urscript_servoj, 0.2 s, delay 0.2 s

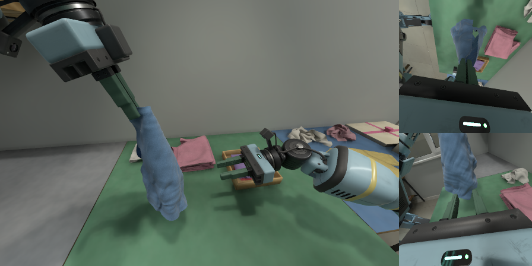R joints 91 57 -66 110 -34 44 -74, 474 -101 196, -2 98 -18, 100 2 -1, 32. L joints 154 32 -83 93 126 -95 -19, 454 89 400, 1 -29 -96, 100 2 0, 2. Torso joints 343. Base. Head -6 34. Camera 223 -9 502, 82 -8 -56, -10 -100 0
servoj([1.5912, 1.0035, -1.1528, 1.9244, -0.5930, 0.7764, -1.2874]) # right
rq_move(180) # right
servoj([2.6793, 0.5579, -1.4508, 1.6273, 2.1973, -1.6537, -0.3354]) # left
rq_move(251) # left
set_torso([0.343])
set_base([0.000, 0.000, 0.0000])
set_head([-0.0978, 0.5995])

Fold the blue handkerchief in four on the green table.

rq_move(255) # left
